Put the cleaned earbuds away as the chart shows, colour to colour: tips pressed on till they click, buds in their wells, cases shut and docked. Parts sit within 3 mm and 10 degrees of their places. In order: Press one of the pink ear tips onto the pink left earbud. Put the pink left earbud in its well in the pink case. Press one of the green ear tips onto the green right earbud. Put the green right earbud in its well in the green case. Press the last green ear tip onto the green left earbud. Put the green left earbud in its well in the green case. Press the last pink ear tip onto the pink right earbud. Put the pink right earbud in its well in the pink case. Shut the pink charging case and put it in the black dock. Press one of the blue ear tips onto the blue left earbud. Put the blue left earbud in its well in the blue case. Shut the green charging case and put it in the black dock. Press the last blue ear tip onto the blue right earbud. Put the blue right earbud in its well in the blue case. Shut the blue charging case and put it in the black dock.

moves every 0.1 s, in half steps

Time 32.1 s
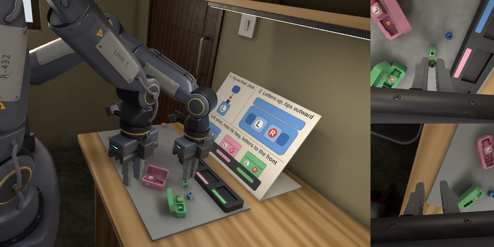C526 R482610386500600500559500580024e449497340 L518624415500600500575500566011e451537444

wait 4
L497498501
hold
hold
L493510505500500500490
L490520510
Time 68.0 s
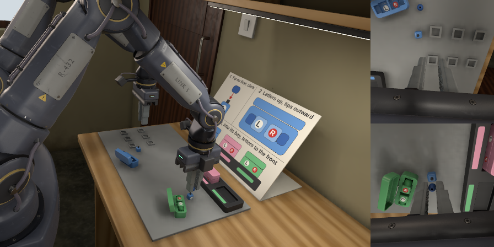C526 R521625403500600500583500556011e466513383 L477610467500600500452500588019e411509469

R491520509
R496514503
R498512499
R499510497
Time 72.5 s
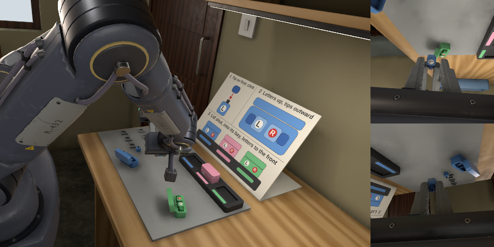C526 R496609420483571569403499477011e480515328 L495608426517571432597500524024e418540497

R498498499500500500504 L500506491
L500514484
L500516484
L500510488498500499494
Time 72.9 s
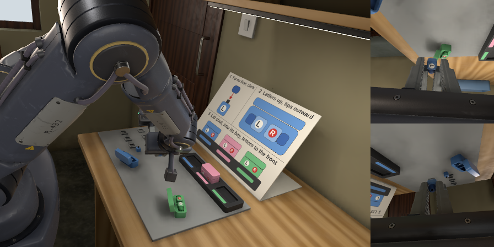C526 R496609420483571569403499477011e480515328 L495611423517571432597500524024e420541497

L499504493
L497500496500500500500
L498498499500500500494
hold
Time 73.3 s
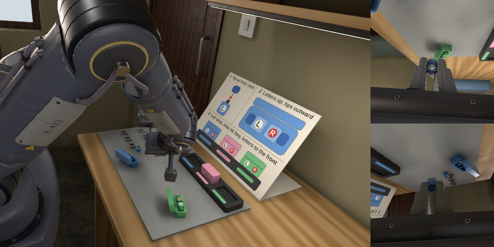C526 R496609420483571569403499477011e480515328 L495611422517571431597500523016e421542497

L498498499500500500494
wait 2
R498500499500500500510
R498500499500500500508
hold
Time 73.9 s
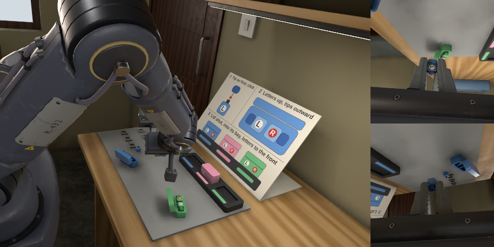C526 R496609420483571569403499477011e480515328 L495611422517571431597500524015e421542497

hold
R498498499 L497500501
R500490491 L498504503
R503482481500502500500 L495508504502498501500
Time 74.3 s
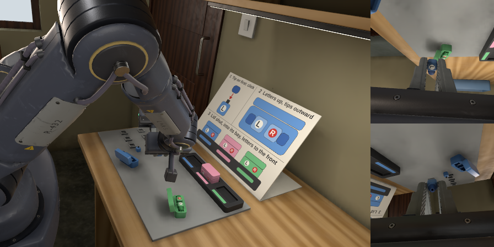C526 R496609420483571568403499477019e480515327 L495611423517571431597500523015e421542497

R508480470489512508500 L485514510510492510500
R511484463475524516500 L471518518523484520500
R514494462460542523500 L457520529540470531500
R516506463448558528500 L444518535551458540500e495396415
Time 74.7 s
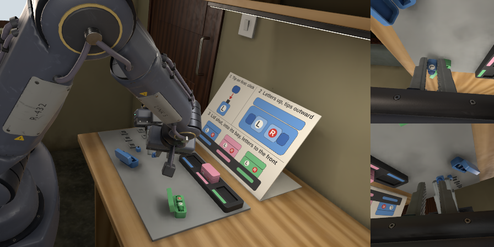C526 R498606413486579559401486495019e472508330 L490615426514582445593508535015e420532491

R516510463443568528500 L438514539558452539500e497400402
R517512461442576523500 L437514540562448537500
R518510460443582516500 L443510537558450528500
R519510458440588510500 L451508530547460519500
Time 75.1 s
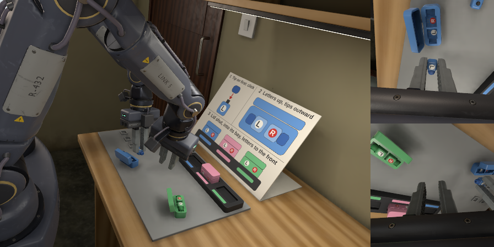C526 R502609405494595530417479551019e465503342 L478618434504599485572507569015e419514471

R517506461445582504500 L468504521531474510500
R512504470458566497500 L485500510516488504500
R506502481475540495500
R502502492488518498500
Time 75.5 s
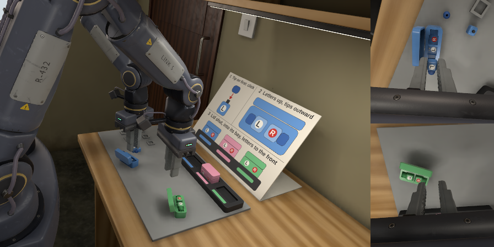C526 R505610399500600502450499586019e462502354 L474619437500600500563500577015e420511464

R499500497 L498500499
hold
R498498499501500498500
hold
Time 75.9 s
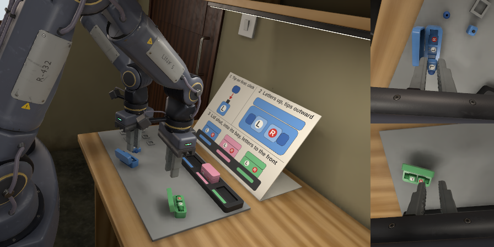C526 R505610398500600500452500587019e462502354 L474619437500600500563500577015e420511464

hold
L491510504
L486520508
L486530508500498500500
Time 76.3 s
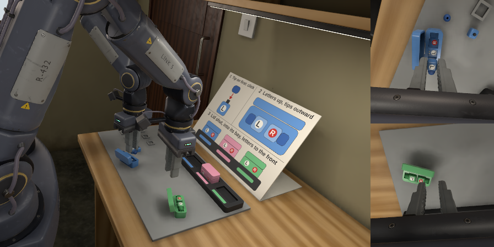C526 R505610398501600500452500588019e462502354 L473621438500600500564500577015e420511465

L494532503
L497528501
L498518499
L498512499500500500500
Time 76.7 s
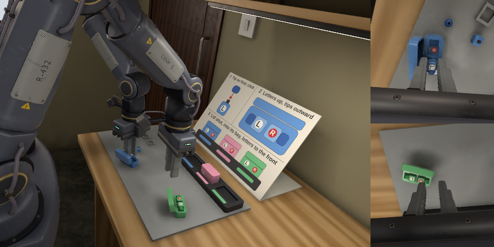C526 R505610398501600500452500587019e462502354 L472627438500600500563500578015e423513465

L498508499
L500504500
hold
hold
L498500499500500500510
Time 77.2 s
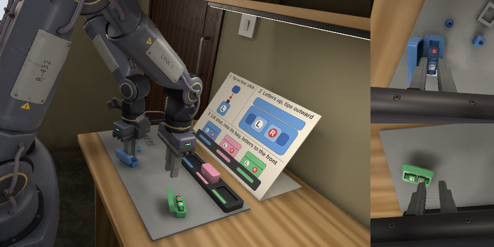C526 R505610398501600500452500587019e462502354 L473628438500600500563500578015e424514465

L498500499500500500504
hold
hold
hold
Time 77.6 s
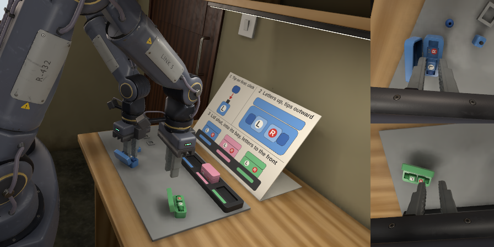C526 R505610398501600500452500587019e462502354 L473628438500600500563500578019e424514465

hold
R498500499500498500500 L498494499
R501504498500480500500 L498474499
R503510495500458500500 L498448499500498500500
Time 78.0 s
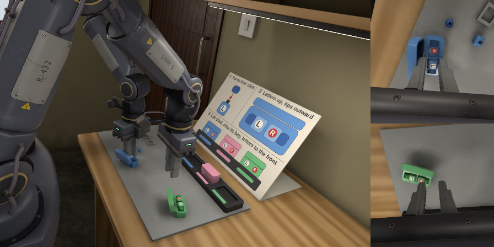C526 R505610398501600500447500585019e463502354 L472626438500600500563500578019e423513465

R507516492499424502500 L500422500500482500500
R509522489499396502500 L500410500500458500500
R511526488500384500500 L498434499500426500500
R512526486500384500500 L498468499500398500500
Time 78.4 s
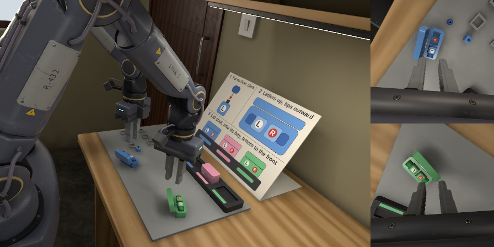C526 R507615396500600500406500535019e468505352 L473611438500600500539500592019e413507463

R510522490500406500500 L498492499500384500500
R507514495500436500500 L500498500500388500500
R501506498500468500500 L498500499500412500500
L497500501500438500500
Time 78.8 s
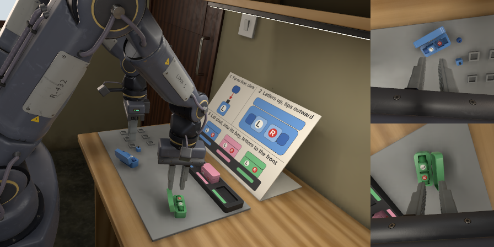C526 R509618395500600499401499486019e473507350 L473610438500600500465500594019e412504457

R498498499 L497500501500466500500
hold
L498498499
hold
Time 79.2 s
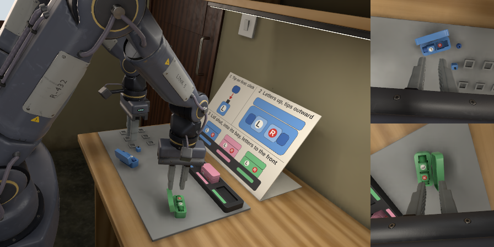C526 R509618395500600499401499485019e473507350 L473610438500600500451500587019e412504455

R495498497
R473500483
R451504468
R445508472
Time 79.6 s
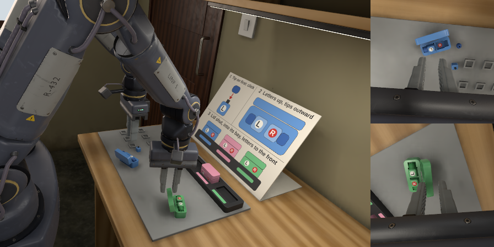C526 R503619391500600499401500486019e470505347 L473610438500600500452500588019e412504455

R454512484
R475520495
R494522499
R511512501
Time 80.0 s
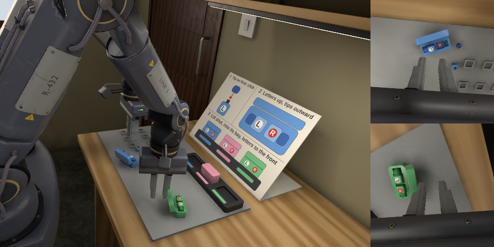C526 R499623390500600499401500486019e469505347 L473610438500600500452500588019e412504455

R519498503
R523492504
R525492505
R525496505
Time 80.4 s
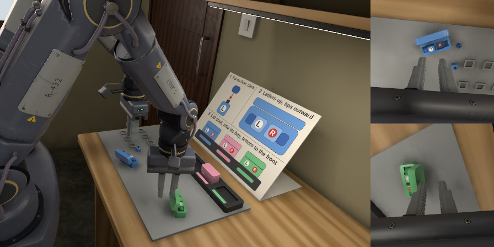C526 R504622391499600499401499486019e471506348 L473610438500600500452500588019e412504455

R525502505501498498500
R523508504
R521512503
R517514503
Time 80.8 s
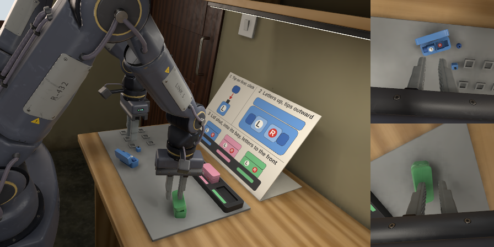C526 R509624391500600500401500485019e474508349 L473610438500600500452500588019e412504455

R512512502
R508498502
R506484501500500500520
R511484501
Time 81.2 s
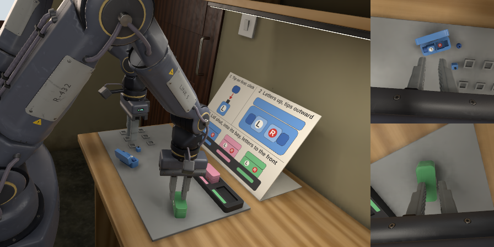C526 R511623392500600500401500485019e475509350 L473610438500600500452500588019e412504455

R512492502
R510498503
R503498502
hold
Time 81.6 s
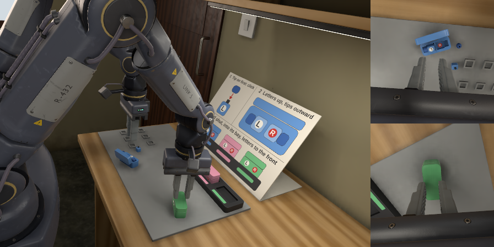C526 R513623392500600500401500485021e476509350 L473610438500600500452500588019e412504455

hold
hold
hold
R498512499
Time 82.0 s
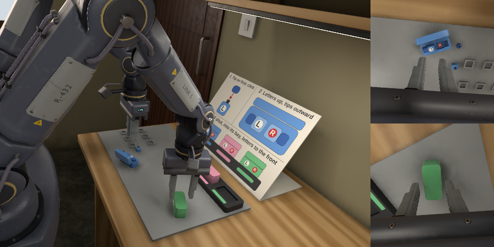C526 R513623392500600500401500485039e476509350 L473610438500600500452500588019e412504455

R498526499500502500500
R498534499
R498530499
R498522499
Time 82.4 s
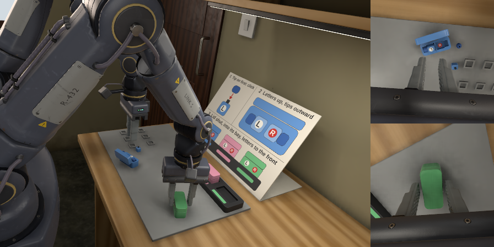C526 R513630392500600500401499486039e479512352 L473610438500600500452500588019e412504455

R498512499501500498492
R497504501
hold
hold
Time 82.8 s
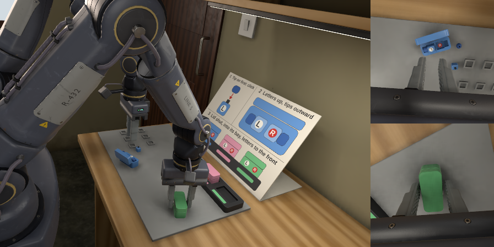C526 R513631392500600500401500486032e480512353 L473610438500600500452500588019e412504455

hold
R498498499500500500492
hold
hold
R500494500500502500500 L497502501500498500500
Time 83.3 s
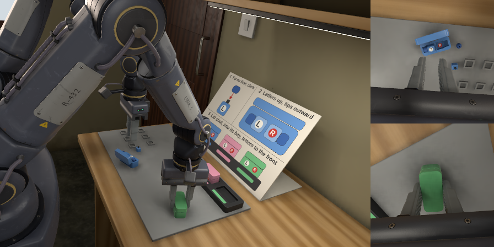C526 R513631392500600500401500486030e480512353 L473610438500600500452500588019e412504455

R507474504500518500492 L493510508500486500500
R517452507500540500500 L487520516500468500500
R530444512500570500500 L479536530500444500500
R540452515500596500500 L474550538500424500500
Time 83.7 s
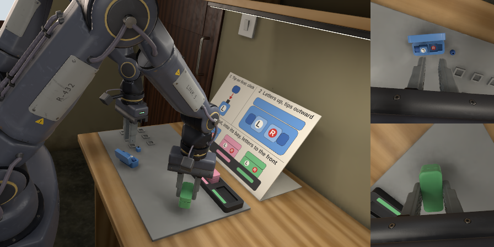C526 R517622394500600500402500521029e477510353 L470615443500600500429500571019e413504455

R546472516500610500500 L470558545500414500500
R549488518500616500500 L469556544500414500500
R549498518500614500500 L474544534500432500500
R549498518500614500500 L483528523502454501500
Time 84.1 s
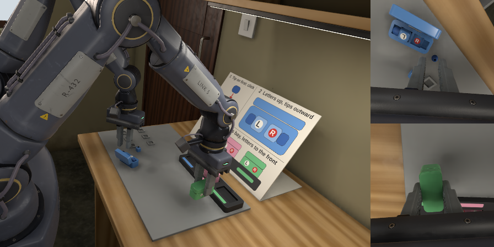C526 R528620397500600500448500586029e477512361 L465626451500600499403500524019e417505454

R549498515501616498500 L491514511503476499500
R548498517501618498500e505526557
R548498517500616500500
R549498518500614500500
